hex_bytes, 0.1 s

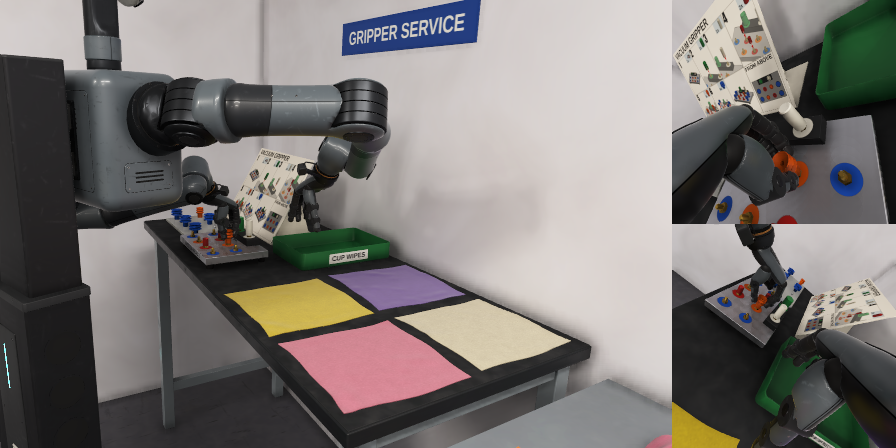R -67 305 1271, -1 100 0, -53 -1 85, 96, tips 17 -13 122, 29 106 123, 6 107 125, -18 107 121. L -298 383 1416, 4 100 4, -39 5 -92, 18, tips 16 -30 123, 25 -65 125, 6 -65 124, -14 -43 56. Base. Camera 452, 1 24 97, 100 -4 0

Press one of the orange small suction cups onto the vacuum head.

8008008008008008000008008008008008008008008008008008008007FE807811800800800F77800800800800800800800800800800800800800800800
